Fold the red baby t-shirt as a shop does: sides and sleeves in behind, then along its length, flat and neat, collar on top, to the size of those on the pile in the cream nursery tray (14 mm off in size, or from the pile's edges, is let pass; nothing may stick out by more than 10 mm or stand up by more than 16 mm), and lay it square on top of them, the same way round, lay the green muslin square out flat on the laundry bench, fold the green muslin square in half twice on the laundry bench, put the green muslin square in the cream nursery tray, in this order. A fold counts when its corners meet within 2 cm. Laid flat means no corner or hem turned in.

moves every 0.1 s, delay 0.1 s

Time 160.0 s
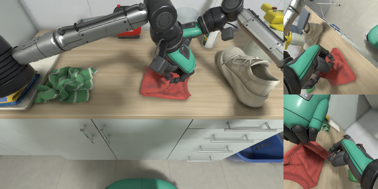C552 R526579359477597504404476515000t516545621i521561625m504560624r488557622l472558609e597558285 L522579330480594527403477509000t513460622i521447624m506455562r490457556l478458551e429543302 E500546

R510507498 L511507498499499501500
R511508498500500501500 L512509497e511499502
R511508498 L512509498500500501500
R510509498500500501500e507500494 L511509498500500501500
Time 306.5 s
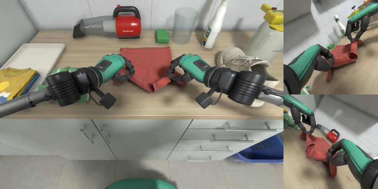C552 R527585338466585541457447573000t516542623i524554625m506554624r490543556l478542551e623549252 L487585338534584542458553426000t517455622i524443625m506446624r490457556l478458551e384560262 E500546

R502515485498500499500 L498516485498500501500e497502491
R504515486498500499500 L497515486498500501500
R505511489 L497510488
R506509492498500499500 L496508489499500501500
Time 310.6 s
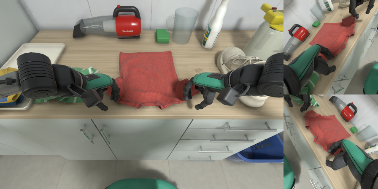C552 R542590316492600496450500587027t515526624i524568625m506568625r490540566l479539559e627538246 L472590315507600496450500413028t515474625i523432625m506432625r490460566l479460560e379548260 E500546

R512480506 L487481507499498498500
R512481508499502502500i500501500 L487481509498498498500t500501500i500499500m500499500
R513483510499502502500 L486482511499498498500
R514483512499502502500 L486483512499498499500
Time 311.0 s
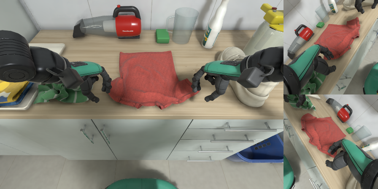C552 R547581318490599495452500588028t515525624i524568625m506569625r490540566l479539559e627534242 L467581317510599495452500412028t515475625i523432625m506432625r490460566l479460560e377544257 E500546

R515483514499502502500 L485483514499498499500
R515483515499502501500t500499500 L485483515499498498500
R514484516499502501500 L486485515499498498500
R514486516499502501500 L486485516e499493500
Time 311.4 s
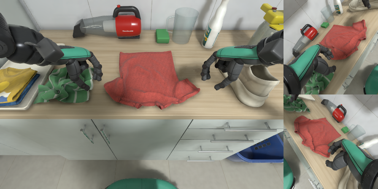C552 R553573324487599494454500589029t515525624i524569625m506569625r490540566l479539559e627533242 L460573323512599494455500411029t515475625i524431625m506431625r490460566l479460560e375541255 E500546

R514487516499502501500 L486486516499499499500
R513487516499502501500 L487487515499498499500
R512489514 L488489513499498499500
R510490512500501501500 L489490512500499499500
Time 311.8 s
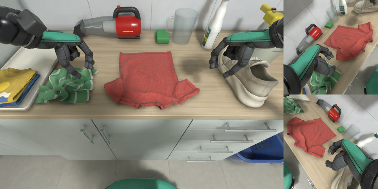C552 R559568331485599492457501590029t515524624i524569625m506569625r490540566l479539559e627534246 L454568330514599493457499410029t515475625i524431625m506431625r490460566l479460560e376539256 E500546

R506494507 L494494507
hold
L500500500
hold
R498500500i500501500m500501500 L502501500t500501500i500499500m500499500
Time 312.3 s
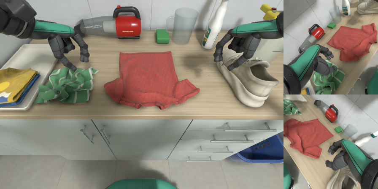C552 R562565334484598492457500590029t515524624i524569625m506569625r490540566l479539559e626535247 L451565333515599493458500409029t515475625i524431625m506431625r490460566l479460560e376539256 E500546

R489504500499501501500 L510504500499499499500
R479508500t500499500m500501500 L519508500499498499500
R473512500499501501500 L525512500499497499500
R469514500498502502500i500501500m500501500 L528513500498497498500t500501500i500499500m500499500
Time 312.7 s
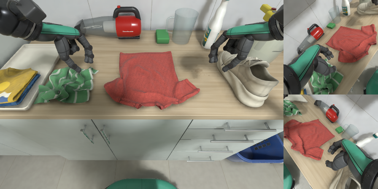C552 R557567334483598492458501591030t515524624i524570625m506570625r490540566l479539559e626536250 L456567333516598492459499409031t515476625i524430625m506430625r490460566l479460560e377540259 E500546

R466514500498503502500e493509520 L530514501498497498500
R465515500498503502500t501499500m500501500 L531515501498497498500
R466515500498502502500 L531515500498496498500
R466517499498502502500t500499500i500501500m500501500 L531516500498496498500t501502500i500499500m500499500
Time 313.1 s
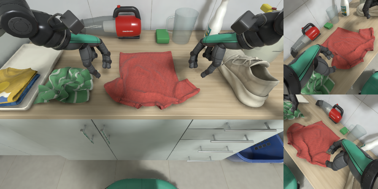C552 R543573334481598489461503592032t515523624i524571625m506571625r490540566l479539559e622540259 L469573333519598489463497407032t514477624i524429625m506429625r490460566l479460560e382546268 E500546

R468517499498503502500 L529517500498496498500e515510518
R471517499498503503500t500499500m500501500 L527517500498496497500
R475516500498503503500 L524516500498496497500
R478516500498503502500t500499500i500501500m500501500 L520515500498496497500i500499500m500499500
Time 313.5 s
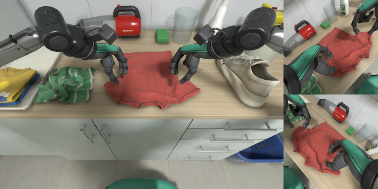C553 R528580334477596486465505593034t515523624i524572625m506572625r490540566l479539559e617546267 L482580333523596487469495405035t515478624i524428625m506428625r490460566l479460560e389550276 E500546

R483516500498503502500 L515516500498496498500
R488515500498502502500e495505505 L511516500498497498500
R492515500 L509514500
R493513499 L508513499
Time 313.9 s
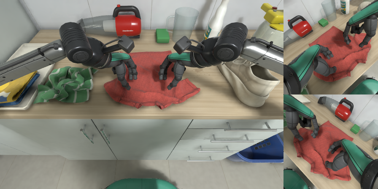C552 R521588334473595484468507595035t515522624i524572625m506573625r490540566l479539559e613551272 L489588334527595485474493404036t515478624i524427625m506427625r490460566l479460560e394555279 E500546

R494512499 L506512499
R495511500 L505511500
R496511500 L504510500
R497509499 L502509499
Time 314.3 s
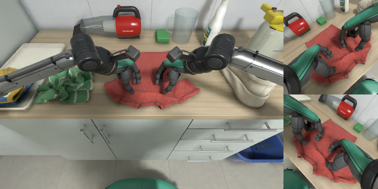C552 R518593334473595484468507595036t515522624i524573625m506573625r490540566l479539559e611553273 L492593334528595485474493404036t515478624i524427625m506427625r490460566l479460560e396558279 E500546

R499507500 L501508499
R499506500 L501506500
R500504500
R500501500 L500501500
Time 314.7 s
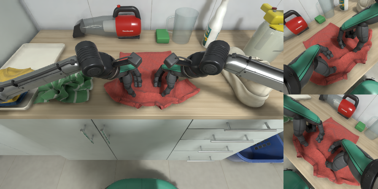C552 R517597334473595484468507595036t515522624i524573625m506573625r490540566l479539559e611555273 L493597334528595485474493404036t515478624i524427625m506427625r490460566l479460560e397560279 E500546

hold
hold
R500500499t500498501i500502500m500502500 L499501499t500502500i500499500m500499500
R501502498501500501500t500497501i500503500m500503500 L499502498501499500500t500503500i500498500m500498500
R501502497503501501500t500496500i500503500m500504500 L499502497503499499500t500503500i500497500m500497500
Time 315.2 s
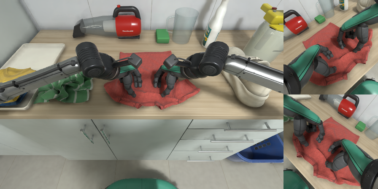C552 R517597334473595484468507595036t515521624i524573625m506573625r490540566l479539559e611555273 L493597334528595485474493404036t515479624i524427625m506427625r490460566l479460560e396560279 E500546

R501501496504500501500t500498500m500502500 L500501497505500498500i500498500m500498500
R501501496503500501500t500496500i500503500m500505500 L500500497t500503500i500497500m500497500
R501501497t500498500i500502500 Li500498500
R501501498t500496500i500504500m500506500 L499500498t500504500i500497500m500497500
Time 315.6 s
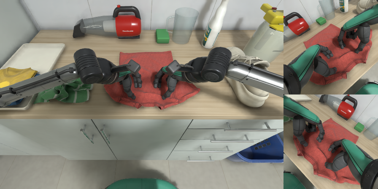C552 R517598332471595489469502595043t515518625i524576625m507576625r490540566l479539559e612555270 L493598333529595490474498403042t515482624i524424625m506424625r490460566l479460560e395561277 E500546

R501500498t500498500i500502500 Lt500502500
R500500498t500496500i500504500m499507500 L500500498t500504500i500497500m500497500
R500500498i500502500m499505501 L500500498t500502500
R501500498t500495500i500505500m499507501 L499500498t500504500i500497500m500497500
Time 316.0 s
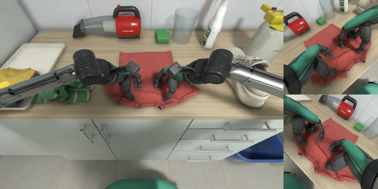C552 R518598332471595489469502595051t515514625i524580625m506582625r490540566l479539559e613555269 L492598332529595490474498403049t515485624i524421625m506421625r490460566l479460560e394561276 E500546

R501500498t500497500i500503500m500505501 Lt500502500
R501501498500500500500t500495500i500505500m500507500 L500500499t500504500i500496500m500497500
R501501498i500503500 L500500498
Lt500502500i500498500m500498500
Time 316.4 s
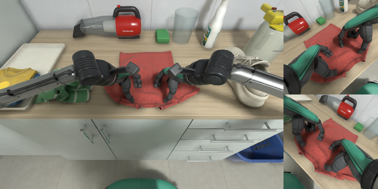C552 R518598331471595489469501595061t514510625i524584625m506587625r490540566l479539559e614555269 L492598331529595490474498403055t515488624i524418625m506418625r490460566l479460560e394561276 E500546

Rm500502500
Lm500499500
Rt501504500i500498500m500499500
Rt501510500i499495500m500496500r500500498l500501498 L500499500501500500500
Rt501516499i499492500m500492500r500500497l501500497
Rt501512499l501501497 L500500500
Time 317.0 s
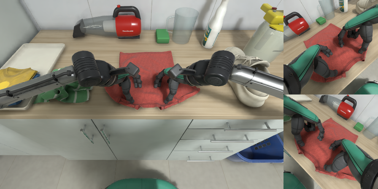C552 R518598330471595489469501595061t515511625i524584625m506589625r490540565l479539559e614555268 L492598331529595491474499403059t515490624i524416625m507416625r490460566l479460560e394561276 E500546

Ri500494500m500493500r500500497l501501498
Rt499487501i501507500m500503501r500500502l500500502
Rt499485501m500505501r500500502l500500502
Rm500506501r500501503 L500500500
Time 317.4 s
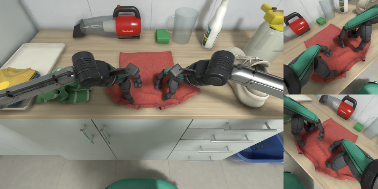C552 R518598330471595489469501595045t516520624i523578626m507582625r490540562l479540556e614555268 L492598331529595491474499403059t515490624i524416625m507416625r490460566l479460560e394561276 E500546

Rm500505501r500500502l500500502
Rm499504500
hold
hold
hold
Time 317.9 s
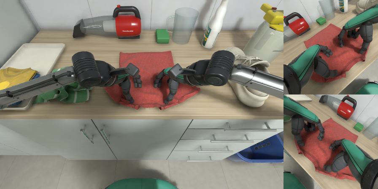C552 R518598330471595489469501595064t515507625i524586625m506588625r490540566l479539560e614555268 L492598331529595491474499403059t515490624i524416625m507416625r490460566l479460560e394561276 E500546

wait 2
R500498500 L500497500
R500495500m500501501 L500494500
R500492500 L500492500
R500491500m500498500 L500491500
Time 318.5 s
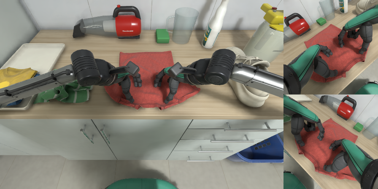C552 R518597330471595489469502595065t515507625i524586625m506589626r490540566l479540560e614554268 L492597331529595491474499403059t515490624i524416625m507416625r490460566l479460560e394560276 E500546

R499491500 L500491500
R499491500 L500491500
R500490500 L500491500
R501490500501499500500t500501500i500499500m500498500 L500491500500501501500
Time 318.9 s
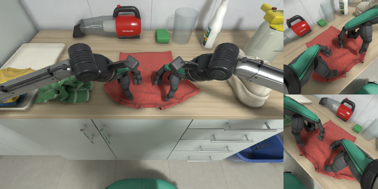C552 R518593330471595489469502595064t515507625i524586625m506587625r490540566l479540560e614553269 L492593331529595491474499403059t515490624i524416625m507416625r490460566l479460560e394559277 E500546

R500490501503496498500t500502500i500498500 L501491499502503504500t500494500i500503500m500503500r500499499l500500499
R500489504505493495500t500508500i499495500m500496500r500500498l500500498 L501491499504506506500t500498500i500502500m500502500r500499500l500501500
R502488508506490493500t500503500i500498500r499500500l500499500 L501491499505508508500t500496500i500502500m500502500e504490509
R504488512506489492500t500504500i500497500m500497500 L501491498505509509500t501491499i500505500m500505499r500500498l500500498
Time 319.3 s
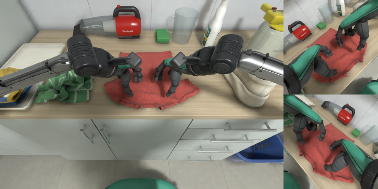C552 R518588332477597492462498592057t515511625i524583625m506584626r490540565l479540559e614552270 L492589331523597493468501405054t515487625i524418625m506418625r490460566l479461559e395557279 E500546

R505487517507489492500t500500499r500500501l500500501 L502490498506509510500t500499500i500501500m500501500r500501500l500499500
R506486521507489493500t500503500i500498500m500498500 L502490497506509510500t500493499i500504499m500504499r500500499l500500499
R508486524507489493500t501510499i500494500m500494499r500501498l501501498e495491510 L502491497506509510500t500502500i500502500m500501500r500500501l500500501
R509487527508488492500t500504500i500495500m501495500r500500501l501500500e495490510 L501491497506510510500t500497500
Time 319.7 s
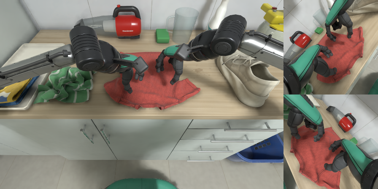C552 R521582340489599499446495584052t515514624i524581625m506581626r490540566l478539559e612549274 L492585330507600500456503410045t515482624i524422625m506421625r490460565l479461559e397553283 E500546

R509488529508488492500t500504500i500497500m500497500r500500499 L501492497506510511500t500491499i500505500m500504500r500500499l500500499
R510488530508488492500t500508499i499495499m500495499r500500498l500500499 L502493497507510511500t500498500i500504500r500500501l500500501
R510489531509488491500t500499500i500499500m500499500r500500501l500500501 L503494496507510510500i500501500m500500501
R510491531509488491500t500504500i500496500m500497500r500500501l500500499 L502494496506510510500t500496500i500503500m500502500r500500499l501500500
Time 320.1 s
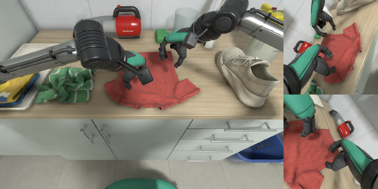C552 R526577353501599510431493572038t515522624i523575625m506575625r490540564l479539558e609546279 L492582329492599510442503419036t515477624i524426625m506425625r490460565l478461559e400550286 E500546

R509494529508487491500t500499501i500499501l500500501 L502496497506510511500t500500501i500502500m500503500r499500500l501500500
R508496526508487492500t500501500i500499500m500499500 L503497497507510511500t500496500i500503500m500503500r500500499
R507500524508487495500t500508498i500496499m500496499r500500499l500500499 L506499498506511508500t500502500i500501500r500500501
R506503522508486498500t500501500i500498500m500499500r500500501l500500501 L510501499505511504500m500502500
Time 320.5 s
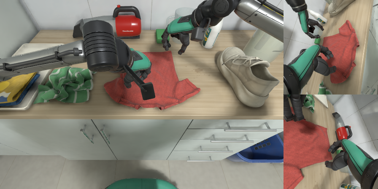C552 R530575366509597523417495556036t515522624i523573626m506574625r490540566l479539559e605545283 L493580328479595521430500429033t515476624i524428625m506427625r490460565l479461559e403547289 E500546

R506506522507486500500t500505499i500496499m500498499r500500499l501500500 L517502500504511502500
R505508523507486501500t500497501i500499500m500499501r500500501 L523502502504511502500
R505510524507486501500t500501500m500499500 L529502504504511502500t500496500i500502500
R504512523506486500500t500506499i500497500m500497500r500500498l500500498 L534504505504511502500t500501500i500499500e525499514
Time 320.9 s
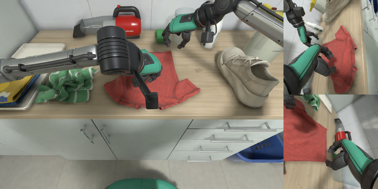C552 R532578377503594535407490536030t515525624i523569625m506571625r490540566l479539559e602547286 L502581329479593531419501442034t515478624i524429625m506429625r490460566l479461559e407548292 E500546

R504512521506486500500t499500500i500501500m500499500r499500500l500500501 L538504505504511502500t500500501i500500501
R503512519507486501500t500504500i500498500m500497500r500500499l500500499 L540504505504511501500t500501500i500500501
R502512517507486501500t500496501i500501501m500500501r500500501l500500501 L540504505504510501500i500501500
R502512515506487500500i500501500 L539505505504510501500
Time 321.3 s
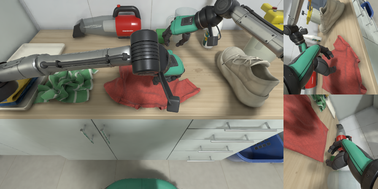C552 R533583386494590543402486515025t515528624i523569625m506569625r490540565l479539559e596551289 L518583332482590539410501456033t515477624i524429626m506429625r490460566l479461559e419548298 E500546

R502510512506487500500i500501500 L538505506504510501500
R501509509506489500500 L536505506504510501500e528498506
R500507507503493500500 L532505504504510501500
R500505506 L528505503504509501500t500501500
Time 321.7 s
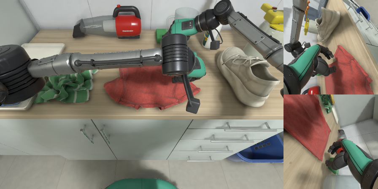C552 R533587391486586548401486496029t515525624i523569625m506570626r490540566l479539559e589553292 L535585335485587547405500470033t515477624i524430625m506429625r490460566l479461559e433548302 E500546

R500504505 L523505503503509501500t500500501m500501500
R500504504 L519505503503508500500
R500504504 L515505502502505500500t500499500
R500504503 L512505502
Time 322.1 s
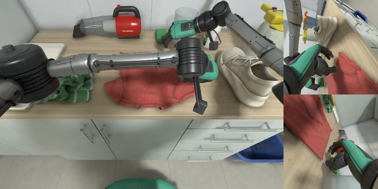C552 R533589394485587548401486495029t515525624i523569625m506570626r490540566l479539559e585553294 L545587337490585552402500482032t515477625i524430625m506430625r490460566l479461559e441548302 E500546

R500503502 L511505501
R500503502 L509505501
R500502502 L508505501
R500502501 L507505501
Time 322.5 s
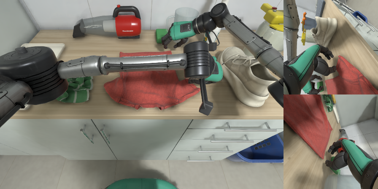C552 R533591395485587548401486495029t515525624i523569625m506570626r490540566l479539559e583553295 L549590337490585552402499482032t515476624i524430625m506430625r490460566l479461559e446549302 E500546

L506504501
R500502500 L505503500
hold
hold
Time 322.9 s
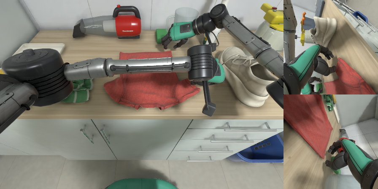C552 R533592395485587548401486495029t515525624i523569625m506570626r490540566l479539559e583554295 L552591338490585552402499482032t515476624i524430625m506430625r490460566l479461559e449550302 E500546

L500500500
hold
hold
R500501499 L500501499500500499500
R500503499i500501500m500499499 L500503499i500501500
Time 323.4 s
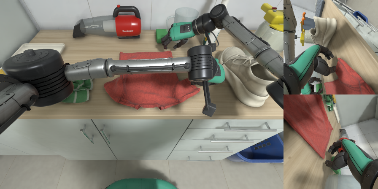C552 R533592395485587548401486495029t515525624i523569625m506570626r490540566l479539559e583554295 L552592338490585552402500482032t515476624i524430625m506430625r490460566l479461559e449550302 E500546

R500505499i500499500 L499505499500501499500
R500506498m500499500 L500507499500501499500
R500507498 L500507499500501498500
R501506499t500501500 L500507499
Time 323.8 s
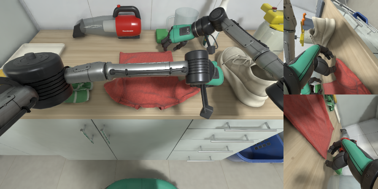C552 R534595394485587548401486495029t515525624i523569625m506569625r490540566l479539559e583555295 L552594337492585552401501483031t515476624i524430625m506430625r490460566l479461559e448552301 E500546

R501506499501500499500 L499507499501501499500
R500506498 L500507498501501499500
R500505498 L500506498500501498500m500501500
R501504499 L500504499e498500500
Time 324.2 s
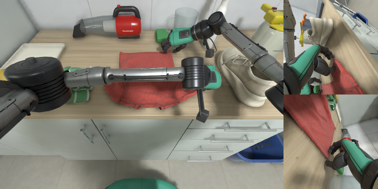C552 R534597394486586549401487495028t515526624i523569625m506568625r490540566l479539559e583556294 L552597337495585553401504485031t515476624i524430625m506430625r490460566l479461559e447554301 E500546

R501502499
Rt500499500
R500501500
hold
Rt501501501i500498501m500498500 Lt500498500i500502500m500502500
R500501500500500502500t501502500i500499500m500498499 L499501500501501499500t500496500
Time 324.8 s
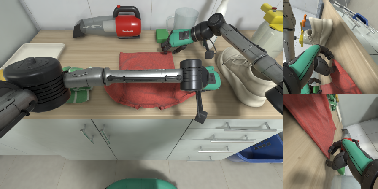C552 R534598394486586549401487495027t514526624i523569625m506568625r490540566l479539559e583557294 L552598337496585553401505485031t515476624i524430625m506431625r490460566l479461559e446554301 E500546

R499501500500499503500t502508498i500496499m500495498r500500498l500500498 L498501500501501498500t500498500i500502500
R498502500500498503500t502516496i499492498m500492498r500500497 L497501500500501498500t500498500i500502500
R497501501m500493498r500500497l501500497 L497500500500501498500t500493498i500505499m500504499r500500498l500500499
R498500501499499502500t502511497i499494499m500495499r500500497 L497500499t501486496i499508498m500507498r500500497l500500497
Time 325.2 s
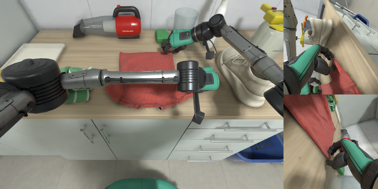C552 R533598394483586549402484494015t515533623i523565625m506563624r490540564l478539558e583557294 L551599337498584554401507486026t515473624i524433625m506433625r490460566l479461559e444555301 E500546

R499500500500499503500t500501500i500499500m500499500r500500497l501501498 L497500499500501499500t501490498i499505499m500505499
R499500500500498504500t500499501i500499500m500499501l501501498 L498500499500501499500t500497500r500500497
R499500500500498503500t500499501i500499500m500499500r500500497l500500498 L498499499500501498500t500500501i500501500m500501500r500500497l501499498
R498499500500499502500t500502500i500498500m500497500l500500498 L498499499500501498500t500499500i500502500m500502500l501499498
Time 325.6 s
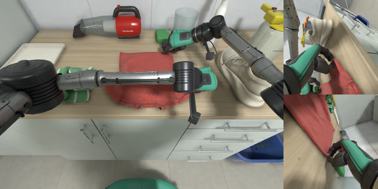C552 R533598394478585548403479492003t516541621i522560624m506559623r490540561l479540555e581558294 L550599337501584554401509488009t516463622i523439624m506438624r490460563l479461557e442555300 E500546

R497499500t500503499i500497499r500501497l500500498 L497500500500501499500t500496499i500503500m500503500r500500497l501499498
R497499500t500504499m500497499l500501498 L497500500501501499500t500494498i500504499m500504499r500500497l500500498
R497499500500500499500t500504499i500497499m500497499l500501498 L497500499501501498500t499503502i501500501m500501501r500500506l500501505
Rr500501499 L497500499500502497500t499504503i501501501m500502502
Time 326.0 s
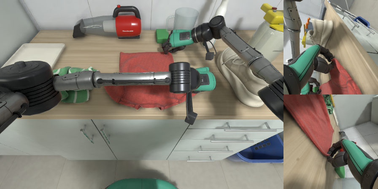C552 R532598394476585547403478491000t516542621i523558624m506557623r490541558l479540553e580558295 L549599337503584554401511489004t516460622i523442624m506441623r490460559l479460554e440556300 E500546

R498499500t500504499i500497500l500501499 L497499500500502497500t499504503
Rt500505498m500497499r500501499e503496500 Lt500502501i500500501m500499501
Rt501506498i500496499r499501499 Lt501492498i499504499m500503498r500500499l500500499
Ri499496499m500496499r499501499 Lt502484494i499508497m499507496r500500497l500500497
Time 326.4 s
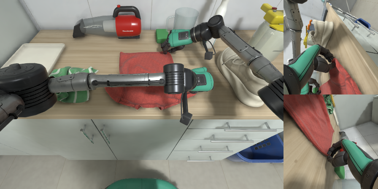C552 R531598394477585547403478491000t516543622i523558624m506556623r490542557l478542551e581557295 L548598336508584554401514491007t515464624i524442625m506442625r490460566l479461560e437557299 E500546

R500500499t501507498i499495499r499501499 Lt502480492i498510496m499510495
Lt501485494m500507497r500500497l501500497
Rt501509497i499494498m499496498 Lr500500497
Rt501510496m499495498 Ll501499498
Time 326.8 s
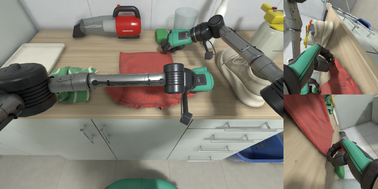C552 R531598394477585548403478491000t516542622i523557625m506555624r489543556l478542551e581557295 L548598336508584554401514491000t515456622i523444625m506450621r490460563l479461557e437557299 E500546

Ri499493498 Lr500500497l500500498
Rt501511496 Li499509497r500500497l500500498
Rm500495498 Ll500500498
Rt501512495 Lr499499498l500499498
Rt501513495i499492497m500494497
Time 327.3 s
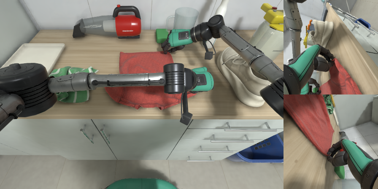C552 R531598394477585547403478491000t516542622i523557625m506554624r489543556l478542551e581557295 L548598336508584554401514491000t515455622i524444625m506450622r490460558l479460552e437557299 E500546

Lr500499498l500499499
Rt501514495 Lr500499499l500499499
Ri499491497m500493497 Lt502488495r500499499
Lr500499499l500499499
Rm499493497 Lr500499499
Rt502514494m499492497 Lr500499499
Ri498491497 Lr499498499
Rt502515494
hold
Ri498490496
hold
Rm499492496
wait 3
R500499500500501499500 L500496500
